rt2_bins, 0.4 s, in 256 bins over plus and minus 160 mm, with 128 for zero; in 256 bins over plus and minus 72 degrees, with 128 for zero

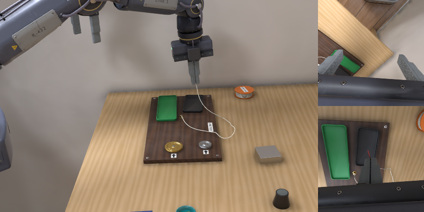R 685 -247 99, 8 -1 -100, 86 -50 7, 0. L 438 -81 258, 0 0 -100, 0 100 0, 110. Camera -21 -1119 568, 49 75 -44, 82 -57 -7

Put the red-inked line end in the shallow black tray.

0 128 137 110 128 135 128 248 128 128 128 128 128 128 0
